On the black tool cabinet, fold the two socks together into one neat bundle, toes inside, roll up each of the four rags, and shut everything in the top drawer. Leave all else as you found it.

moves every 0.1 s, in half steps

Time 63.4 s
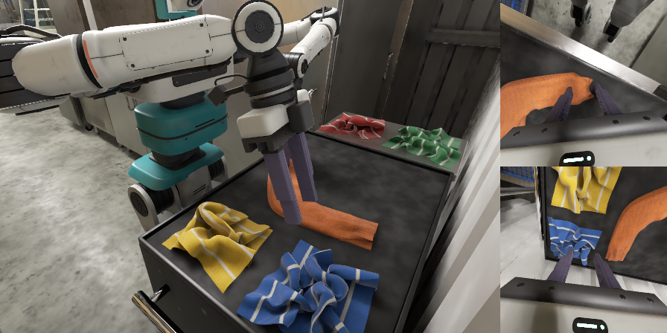C532 R520575334529594481555501584052e427523340 L525606425499600493510507599055e559521495

L499502498
hold
hold
hold
L502502499500500500494
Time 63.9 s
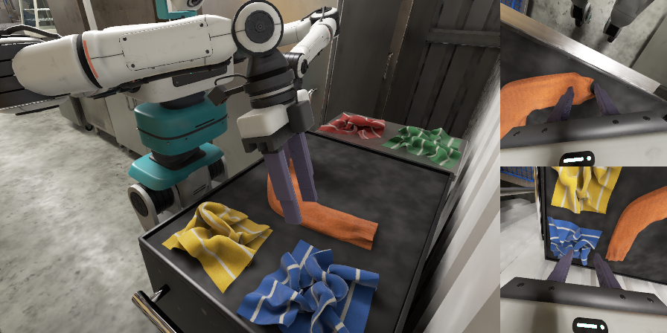C532 R520575334528594481555501584052e427523340 L525606425499600493510507599050e559521495

L500502497
L499502496500500500494
L499502493
L499502493501500502494
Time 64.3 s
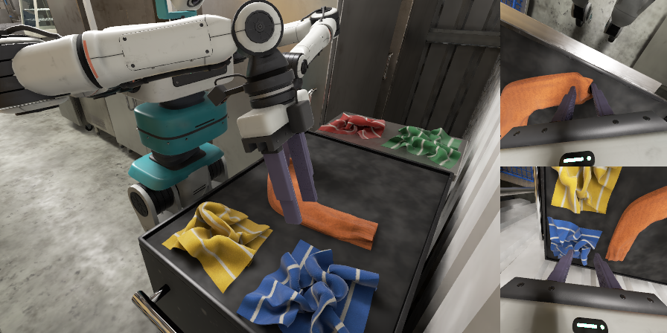C532 R520575334528594481555501584052e427523340 L525606424499600493510507599038e559522494

L499502493
L501502492500500500494
L500502490
L500504490502500499494
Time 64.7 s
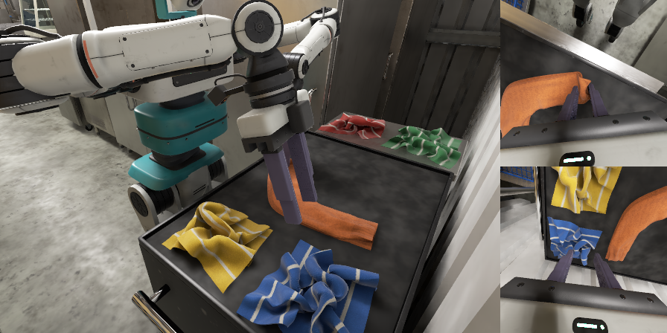C532 R520575334528594481555501584052e427523340 L525606423499600493510507599026e559522492

L500504490
L500504490500500500494
L498504491
L499504493500500500495
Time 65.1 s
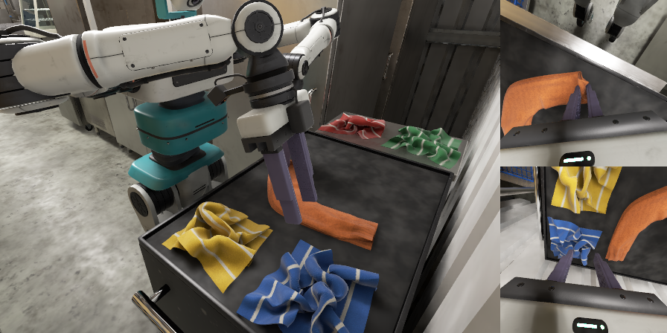C532 R520575334528594481555501584052e427523340 L524606421499600493510507599014e558522490

L499504493
L499504496500500500495
L499504496
L500502497
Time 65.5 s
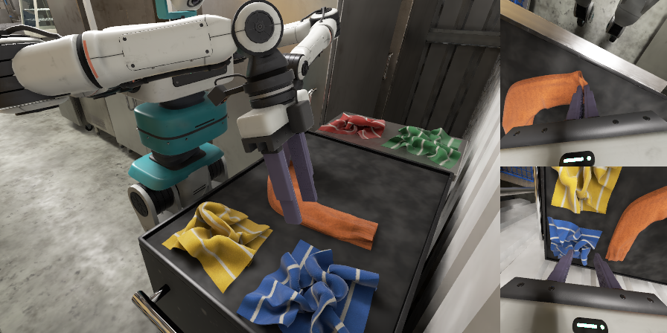C532 R520575334528594481555501584052e427523340 L524606420499600493510507599004e558522489

hold
hold
L500496497
L499488496503500500500
L501480494506500501500
